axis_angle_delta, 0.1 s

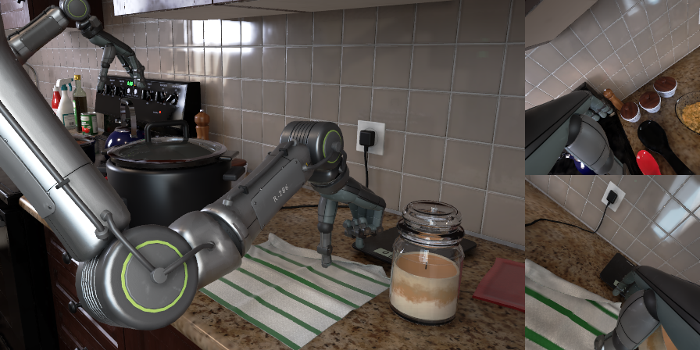R 673 -377 55, 4 0 -100, 100 1 4, 55, tips 18 6 148, 18 106 149, 8 52 88, -11 48 79, -25 47 71. L 688 496 307, 0 0 -100, -100 0 0, 114, tips 18 13 147, 25 -124 148, 5 -124 149, -15 -125 145, -33 -123 122. Camera 37 -846 403, 66 71 -26, 73 -68 0

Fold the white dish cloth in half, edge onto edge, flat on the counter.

right position: -0.6 2.6 0.7; rotation: -0.03 0.05 1.00 1.5; gripper: 4.1; thumb: 0.0 1.1 0.0; index: 0.0 -1.0 0.0; middle: 0.0 0.0 0.0; ring: 0.0 0.0 0.0; little: 0.0 0.0 0.0
left rotation: -0.05 -0.93 -0.36 0.1
